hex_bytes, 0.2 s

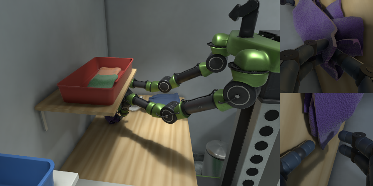R -235 770 1357, -71 63 -32, -57 -78 -27, 35, tips 0 -26 146, 12 26 147, -12 26 147. L -181 742 1191, -55 65 52, 47 76 -45, 0, tips 0 9 145, 12 -5 147, -12 -5 146. Base. Camera 806, 0 43 90, 100 0 0

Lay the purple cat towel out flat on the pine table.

800800800800800800B9B800800800800800800800800800800800800800800800D958008F484B80070D83280071C832800800800
